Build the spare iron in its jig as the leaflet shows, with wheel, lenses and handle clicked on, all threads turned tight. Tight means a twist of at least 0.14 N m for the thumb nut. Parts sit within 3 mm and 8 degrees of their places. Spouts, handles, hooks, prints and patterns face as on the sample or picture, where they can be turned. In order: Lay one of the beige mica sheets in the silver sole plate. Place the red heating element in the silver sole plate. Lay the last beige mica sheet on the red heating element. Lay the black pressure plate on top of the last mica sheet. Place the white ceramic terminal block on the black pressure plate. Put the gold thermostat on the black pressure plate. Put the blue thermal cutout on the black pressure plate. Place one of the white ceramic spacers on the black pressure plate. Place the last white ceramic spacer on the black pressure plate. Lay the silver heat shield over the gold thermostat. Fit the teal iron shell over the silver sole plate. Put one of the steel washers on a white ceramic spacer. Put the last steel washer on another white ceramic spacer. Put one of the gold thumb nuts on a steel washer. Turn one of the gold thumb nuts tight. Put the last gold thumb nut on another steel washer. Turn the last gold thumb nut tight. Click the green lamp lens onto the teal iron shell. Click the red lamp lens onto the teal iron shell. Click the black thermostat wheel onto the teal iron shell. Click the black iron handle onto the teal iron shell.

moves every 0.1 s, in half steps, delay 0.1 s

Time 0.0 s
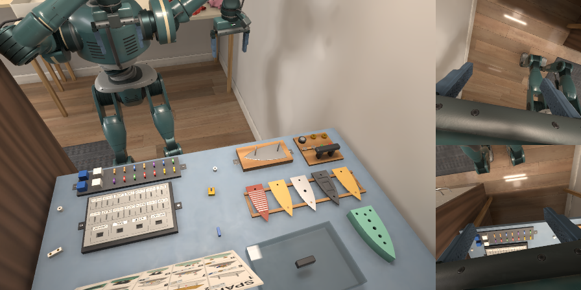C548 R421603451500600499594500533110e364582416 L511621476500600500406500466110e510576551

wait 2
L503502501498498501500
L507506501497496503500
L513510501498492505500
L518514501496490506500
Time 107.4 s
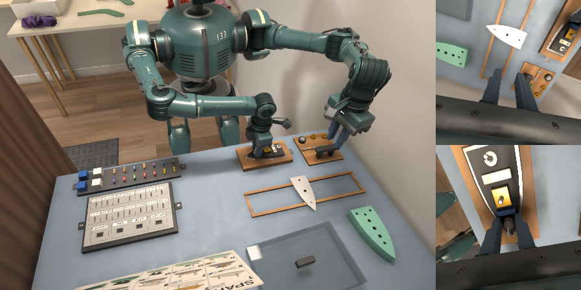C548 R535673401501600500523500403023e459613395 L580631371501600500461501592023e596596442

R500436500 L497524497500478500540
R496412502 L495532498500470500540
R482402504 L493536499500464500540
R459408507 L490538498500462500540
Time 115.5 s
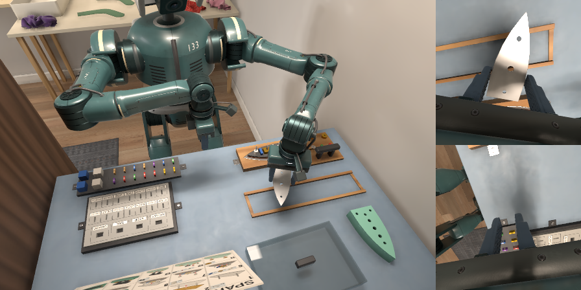C548 R489649387500600500523500403023e415600371 L549663365501600499404501528055e581610431

L500500548500536500500e521496537
L500500548500536500500e521496537
L500500548500536500500e518498536
L499500547502536499500e519500537
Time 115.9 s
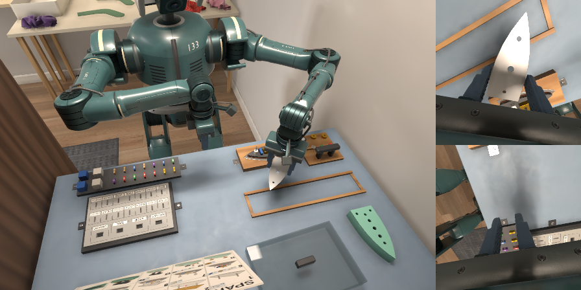C548 R489649387500600500523500403023e415600371 L548663376501600499416501554055e586609440

L499500547502536499500e516498535
L500500548501536502500
L500500548501538502500
L500500548500538500500
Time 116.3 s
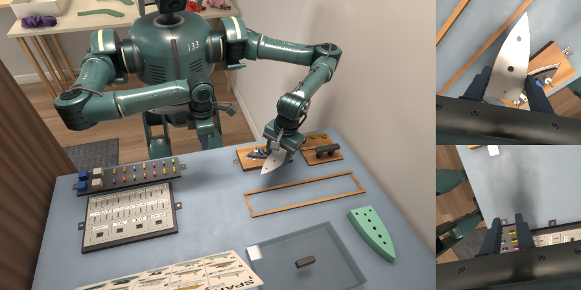C548 R489649387500600500523500403023e415600371 L548663385500600499432500573055e590609448

L499500547500536500500
L500500548500536500500
L500500548500536500500
L499504547500536500500
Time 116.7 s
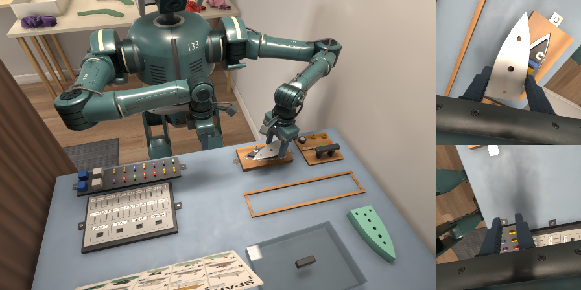C548 R489649387500600500523500403023e415600371 L548664397500600499459501591055e592610457

L500506544500534500500
L500510533500526500500
L498512521500518500500
L500508509502510499500
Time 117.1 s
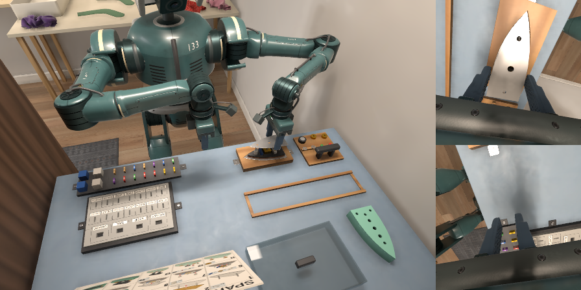C548 R489649387500600500523500403023e415600371 L548666403499600499476501597055e593610464

hold
hold
L503508501
L505518502501502497500
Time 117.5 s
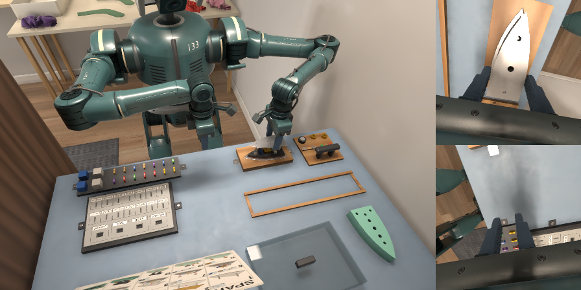C548 R489649387500600500523500403023e415600371 L548666404500600500476500597055e593611464

L505518502
L500514500
L500514500
L500518500
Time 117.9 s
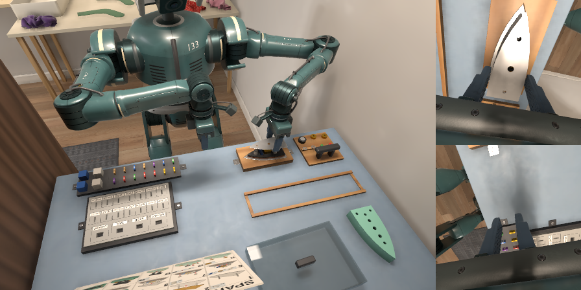C548 R488649388500600500523500403023e415600371 L548669404502600500477501597056e593611464

hold
hold
L500516500
hold
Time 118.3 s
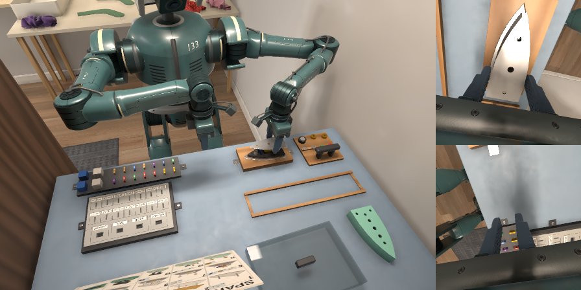C548 R488649388500600500523500403023e415600371 L548669404502600500477501597056e593611464

L500514500
L500510500
L500506500
L499504498
L501504497
hold
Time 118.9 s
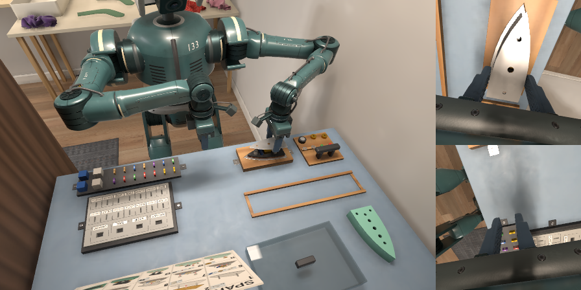C548 R489649388500600500523500403023e415600371 L548669404501600500477500597055e593611464

L503504501
hold
L502504504
L500504504
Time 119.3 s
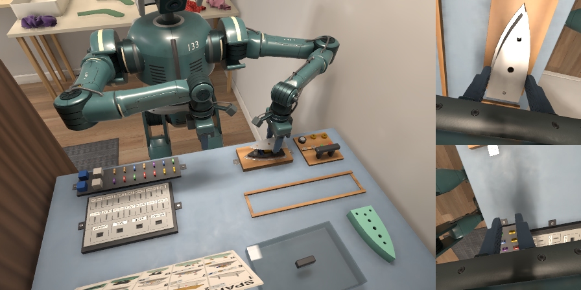C548 R489649387500600500523500403023e415600371 L549669404501600500478500597055e593611464

L497504503
L496504502
L496504500
L497504497
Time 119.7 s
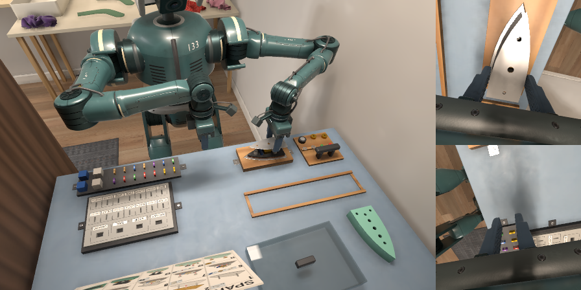C548 R489649388500600500523500403023e415600371 L548669404501600500477500597055e593611464

L498504496
L503504497
hold
hold
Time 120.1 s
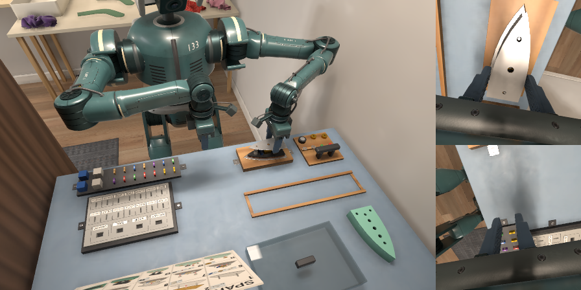C548 R489649387500600500523500403023e415600371 L548670404501600500477500597055e593612463

L501498502
hold
L501500502
hold
hold
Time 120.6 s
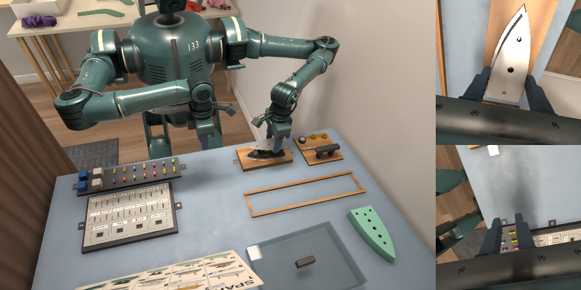C548 R489649387500600500523500403023e415600371 L548670404501600500477500597055e593612464

L501506502
L501510502
hold
hold
hold
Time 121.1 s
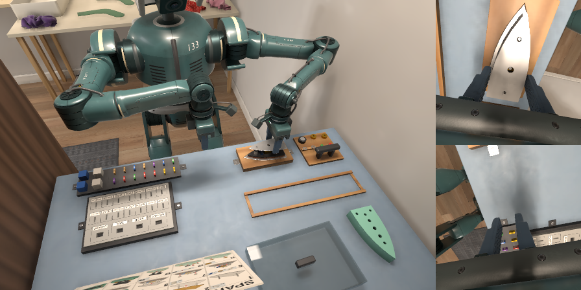C548 R489649387500600500523500403023e415600371 L548671404501600500477500597055e593612464

L500510500
L500518500
L500516500
L500512500500500500510
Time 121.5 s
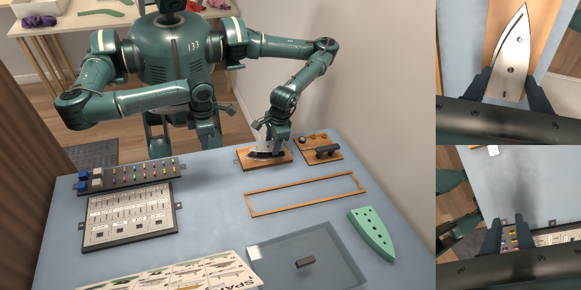C548 R489649388500600500523500403023e415600371 L548673404501600500477500597056e593613464

hold
hold
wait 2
L500500500
hold
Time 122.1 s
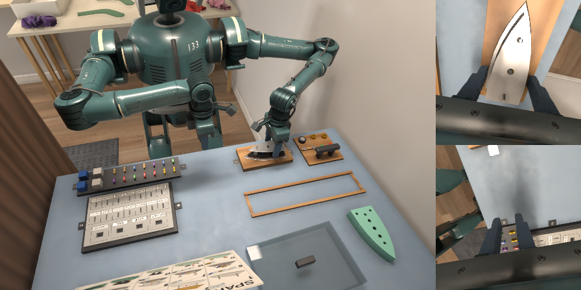C548 R489649387500600500523500403023e415600371 L548674404501600500477500597065e593613464

hold
L500492500
L500486500500500500493
L500490500
L500496500500500500493
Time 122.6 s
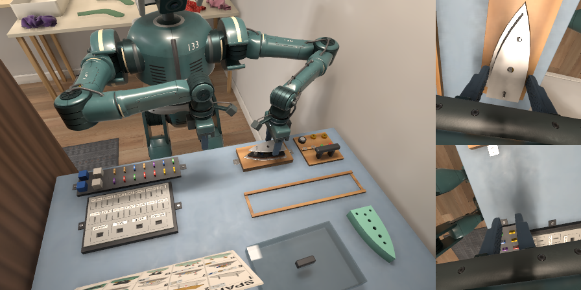C548 R489649387500600500523500403023e415600371 L548672404501600500477500597058e593612464

hold
L500500500500500500493
hold
L500500500500500500493
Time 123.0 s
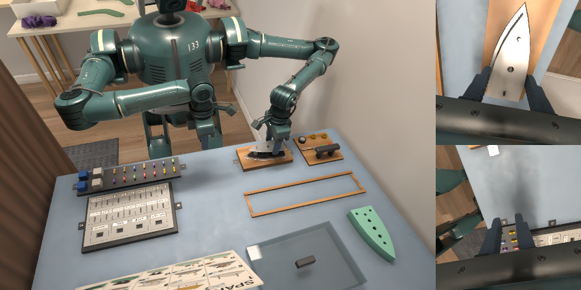C548 R489649387500600500523500403023e415600371 L548672404501600500477500597055e593612464

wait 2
L500504500
hold
L500504500
L498504501
L500504500
L503504501
L502504499
hold
L500504500
L499504503
hold
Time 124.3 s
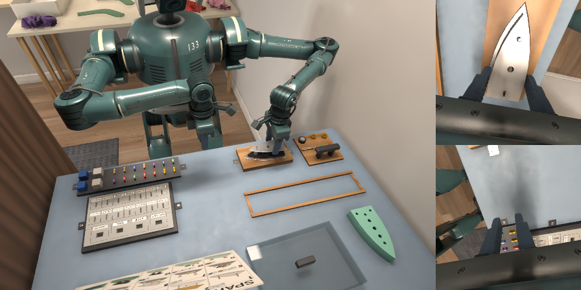C548 R489649387500600500523500403023e415600371 L548672404501600500477501597055e593613464

L500504500
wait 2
L500510500
L500514500500500500510
hold
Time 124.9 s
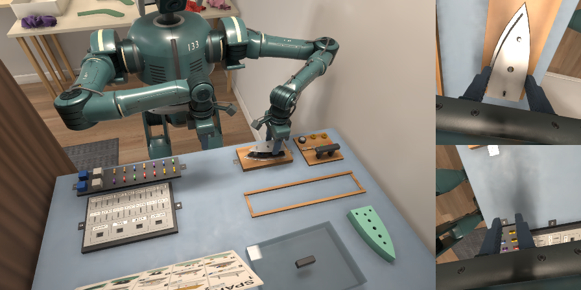C548 R488649388500600500523500403023e415600371 L548673404501600500477501597059e593613464

hold
L500502500
hold
hold
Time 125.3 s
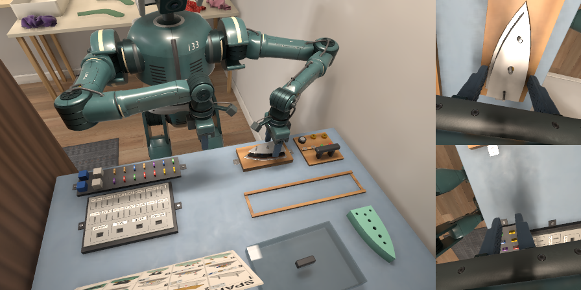C548 R489649388500600500523500403023e415600371 L548674404501600500477500597065e593613464

hold
L500480500500492500500e503486501
L501458497500482500523
L502438486500472500500
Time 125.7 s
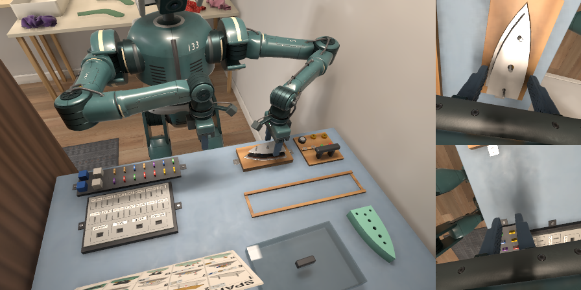C548 R489649387500600500523500403023e415600371 L548670404501600500471501596065e593611464

L506428473500466500500
L511432456500464500500
L514444439501464502500
L515462427501464502500
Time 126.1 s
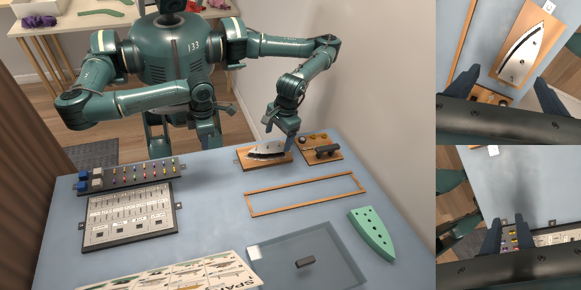C548 R489649387500600500523500403023e415600371 L551655394500600500446500584088e592607457

L519478419500464500500
L521490416500464500500
L524498417500464500500e476488441
L535502421499464498500e478488451
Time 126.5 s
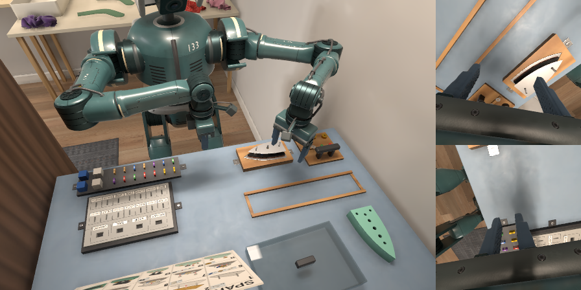C548 R489650387500600500523500403023e415600371 L556652374500600501423500563088e587605443

L549500430499464498500e481500458
L566500451500462500500e488500479
L580504473500462500500
L586500492499464498500
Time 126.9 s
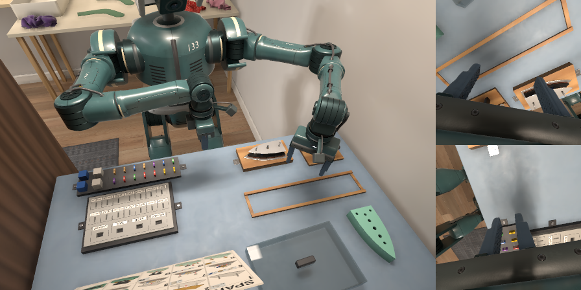C548 R489650387500600500523500403023e415601371 L569653365500600502409499542088e584605437

L587498507499464498500
L587502518499464498500
L586504521499464498500
L584508521500464500500e511500524
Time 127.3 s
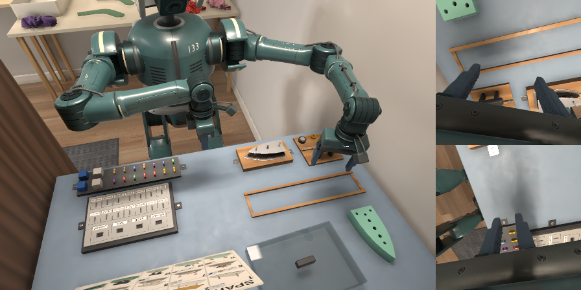C548 R489649387500600500523500403023e415600371 L591653369500600501401500511088e587606442

L584512521500462500500e508498518
L581526519499462498500
L574540517500464500500
L559554515500464500500
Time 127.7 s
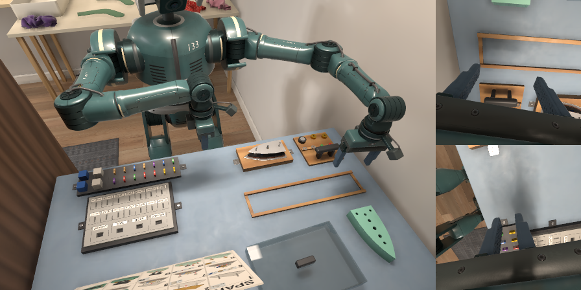C548 R489649388500600500523500403023e415600371 L606658372500600501401500486088e588607445

L544562511499466498500
L527558506499472498500
L510544502500480500500
L503524501500490500500
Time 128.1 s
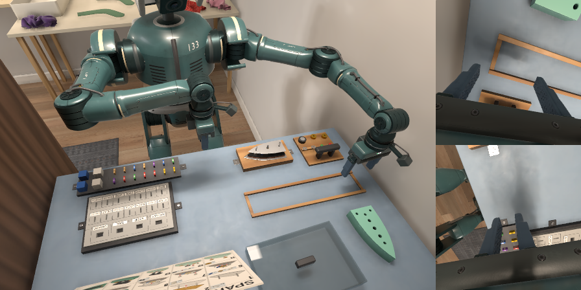C548 R489649387500600500523500403023e415600371 L613671374500600501407500464088e588612445

hold
hold
hold
B504502497
B515507487
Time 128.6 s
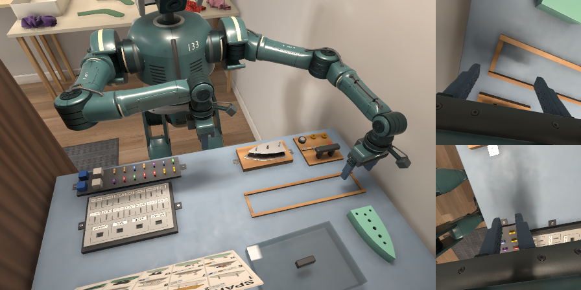C548 R489649387500600500523500403023e415600370 L613671374500600501407501464088e589612444

B530513475
B540517466
B543518464
B538516468
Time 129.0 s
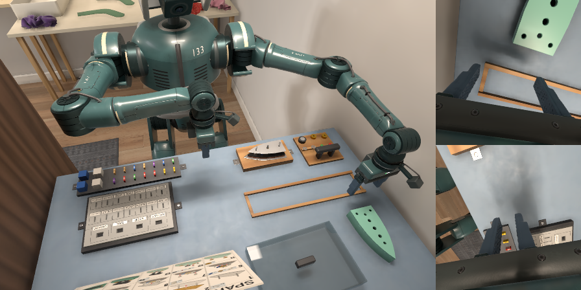C548 R491649370500600500514500401023e415600361 L613671345500600501404501473088e595612418

B527511478
B511505491
hold
hold
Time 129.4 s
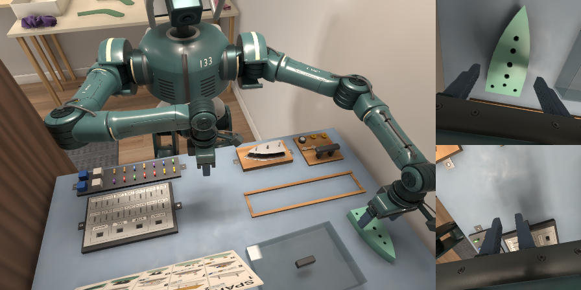C548 R491649363500600500510500400023e416600356 L613671333500600501403501477088e598612406

hold
hold
hold
hold
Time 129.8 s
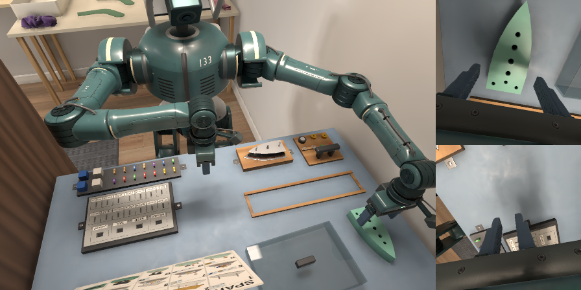C548 R491649363500600500510500401023e416600357 L612671334500600501403501477088e597612407

hold
hold
L499516498
L498534496
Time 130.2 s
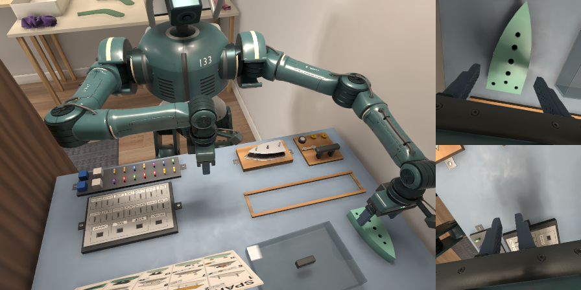C548 R491649363500600500510500401023e416600357 L612672333500600501403501477088e597613407

L499544498
L499546498
L500536500
L500524500
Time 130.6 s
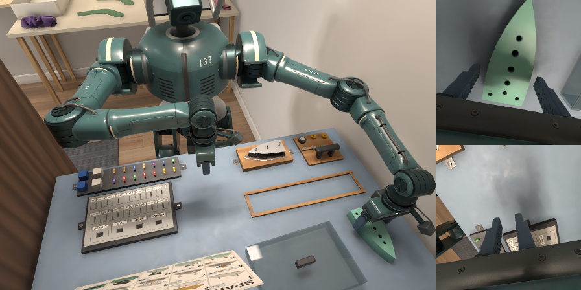C548 R491649363500600500510500401023e416600357 L612681333500600501403501477088e596617405

hold
L500502500
L500500500499498498492
hold
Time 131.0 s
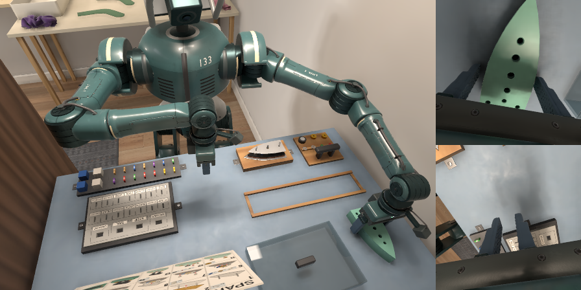C548 R491649363500600500510500401023e416600357 L612683333501600500403501476086e596617405

L500500500500500500500
L502500499500500500492
L500500500
L500500500500500500492
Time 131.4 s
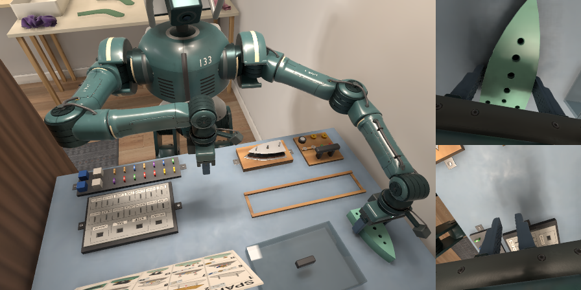C548 R491649363500600500510500401023e416600357 L612683333501600500403501476072e596617406

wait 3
L500500500500500500492
hold
hold
L500482500500506500500
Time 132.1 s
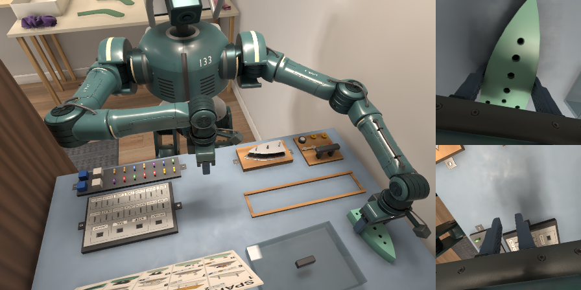C548 R491649363500600500510500401023e416600357 L612683333501600500403501476070e596617405

L498464501500514500500
L495452502500524500500
L489448505500532500500
L480450509500536500500
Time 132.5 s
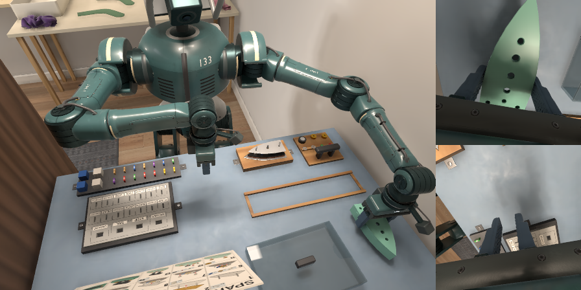C548 R491649363500600500510500401023e416600357 L611674333501600500400501493070e598614407

L473452514500536500500
L466460517500536500500
L461466520500538500500e512484523
L454472521500538500500e512486521
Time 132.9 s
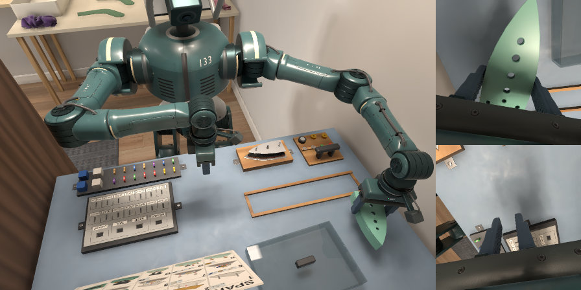C548 R491649363500600500510500401023e416600357 L604664337501600500402501522070e600611412

L453478521501536502500e507492521
L452484524501536502500e506494519
L451486522500538500500
L450492525500538500500
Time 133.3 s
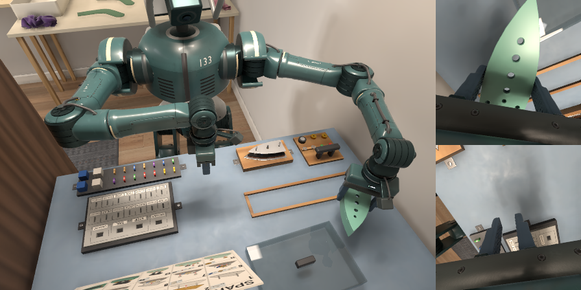C548 R491649363500600500510500401023e416600357 L593660342501600500413501549070e602609417

L450494525500536500500
L449496523500536500500
L449498523501536502500
L450500525501536502500
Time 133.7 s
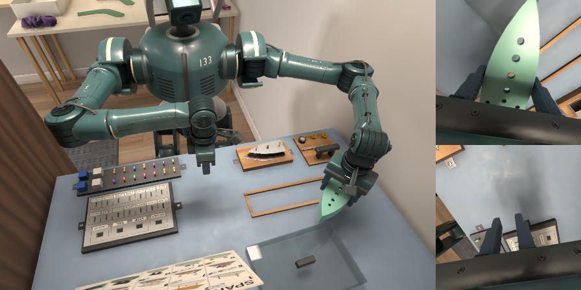C548 R491649363500600500510500401023e416600357 L580660348501600499433501574070e603609419

L450500525500538500500
L449500523500538500500
L449500523500536500500
L450500525500536500500
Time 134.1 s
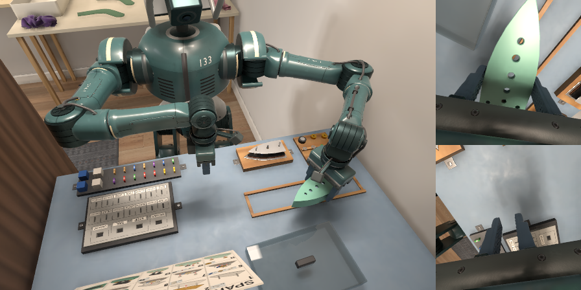C548 R491649363500600500510500401023e416600357 L569660353501600499456501590070e603610420

L450500525500536500500
L449500523501536502500
L449500523501538502500e499496492
L449502523500538500500e498496490
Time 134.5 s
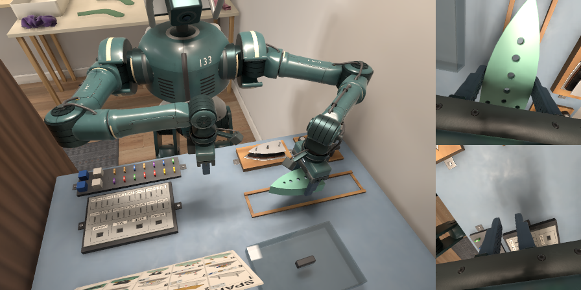C548 R491649363500600500510500401023e416600357 L559660358500600499481501598070e603609419

L453504523500534500500e497498488
L466510517500528500500e499502492
L478512510498520501500e499504494
L489508505e499502498
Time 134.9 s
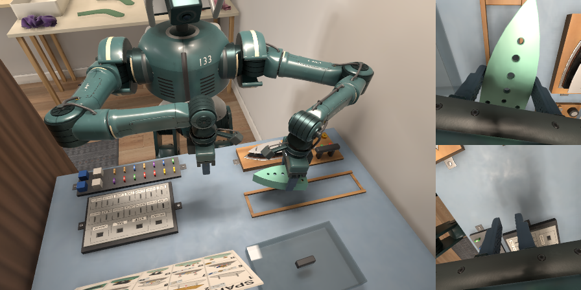C548 R491649363500600500510500401023e416600357 L550662362500600499503501600070e602610417

L496502502500502500500
hold
hold
B499499501
B493495510
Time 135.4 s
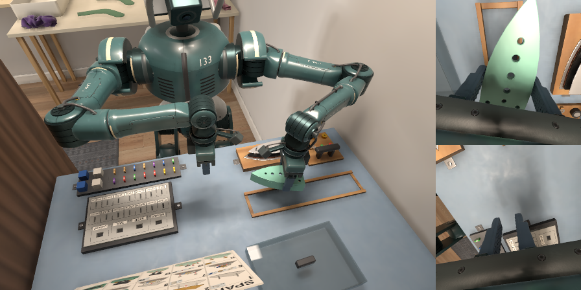C548 R491649364500600500510500401023e416600357 L550662362500600499503501600070e602610417

B483487527
B473479544
B467473555
B465470559
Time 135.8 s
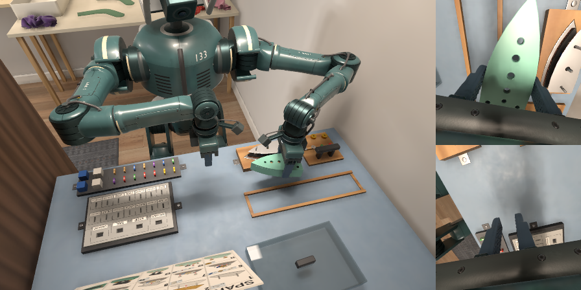C548 R492649378500600500524500403023e418600360 L551662385500600499489501599070e596610442

B467472555
B473478545
B482486529
B493494511
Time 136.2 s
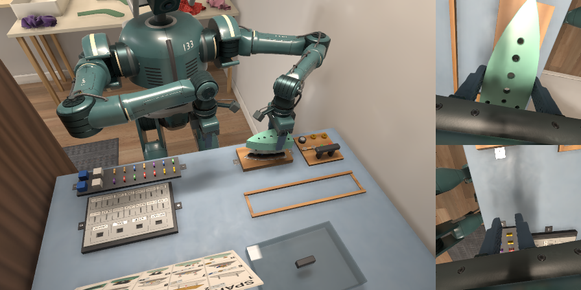C548 R490649391500600500536500407023e420600364 L548662405500600498477502597070e584610471

hold
hold
hold
hold
